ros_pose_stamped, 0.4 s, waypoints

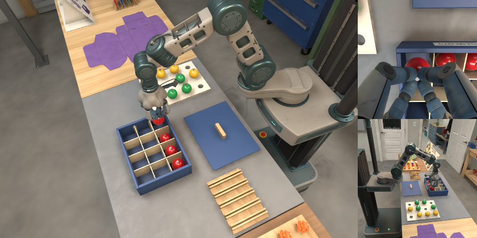R 601 -99 126, -1 0 -100, 65 76 0, 7, tips 0 -14 157, 13 0 157, 0 13 157, -13 0 157. Base. Camera 662 509 931, -14 -56 -82, -94 33 -7
pose: {position: {x: 0.6009, y: -0.0993, z: 0.1262}, orientation: {x: -0.347, y: -0.938, z: 0.001, w: 0.003}}
gripper: {position: 0.0074}
thumb: {thumb_x: 0.0000, thumb_y: -0.0136, thumb_z: 0.1569}
index: {index_x: 0.0133, index_y: 0.0000, index_z: 0.1566}
middle: {middle_x: 0.0000, middle_y: 0.0128, middle_z: 0.1570}
ring: {ring_x: -0.0130, ring_y: 0.0000, ring_z: 0.1571}
base: {forward: 0.0000, left: 0.0000, turn_left: 0.000}

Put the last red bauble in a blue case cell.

pose: {position: {x: 0.6008, y: -0.0986, z: 0.0744}, orientation: {x: -0.347, y: -0.938, z: -0.001, w: 0.000}}
gripper: {position: 0.0043}
thumb: {thumb_x: 0.0000, thumb_y: -0.0130, thumb_z: 0.1568}
index: {index_x: 0.0116, index_y: 0.0000, index_z: 0.1557}
middle: {middle_x: 0.0000, middle_y: 0.0108, middle_z: 0.1553}
ring: {ring_x: -0.0110, ring_y: 0.0000, ring_z: 0.1561}
